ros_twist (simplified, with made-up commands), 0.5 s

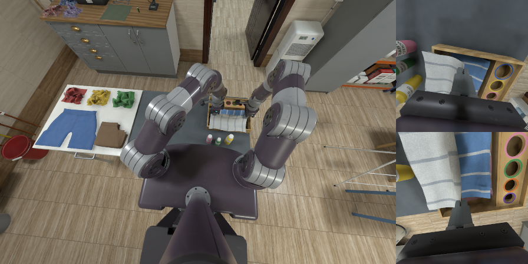R 444 -270 923, -1 0 -100, 100 1 -1, 2. L 448 -65 924, 0 1 -100, 100 -1 0, 2. Base. Camera -1 3 1712, 36 4 -93, 9 -100 0

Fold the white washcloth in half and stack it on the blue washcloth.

right_twist: {linear: {x: 0.050, y: 0.000, z: -0.038}, angular: {x: 0.00, y: 0.00, z: 0.00}}
right_gripper: {position: 0.001}
left_twist: {linear: {x: 0.052, y: 0.002, z: -0.037}, angular: {x: 0.00, y: 0.00, z: 0.00}}
left_gripper: {position: 0.001}
cmd_vel: {linear: {x: 0.000, y: 0.000}, angular: {z: 0.000}}
